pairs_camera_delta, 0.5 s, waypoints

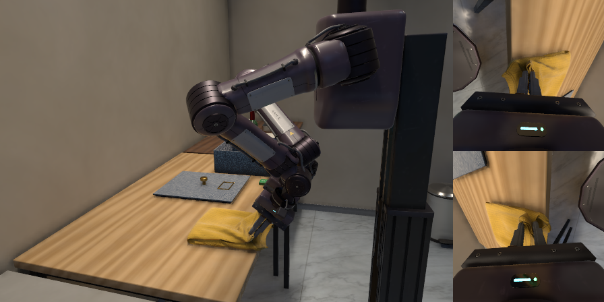R 125 199 1122, -53 75 39, 79 60 -9, 18. L 82 236 999, -53 74 41, -79 -61 9, 3. Base. Camera 1333, -4 -96 -27

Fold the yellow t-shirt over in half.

R: position x=+1 y=-1 z=+0 grip=+1 | L: position x=+0 y=-2 z=+0 rotation rx=+0.1 ry=+0.0 rz=+0.0 grip=+15
